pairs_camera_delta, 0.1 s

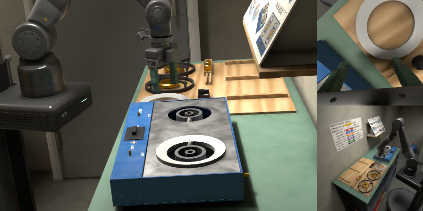R 19 -65 1623, 8 94 33, 61 -31 72, 80. Base. Camera 1416, -8 -94 -34

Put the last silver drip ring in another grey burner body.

position x=-4 y=+0 z=+52 rotation rx=+0.4 ry=+0.0 rz=-0.1 | base forward=+0 left=+0 turn_left=+0.0
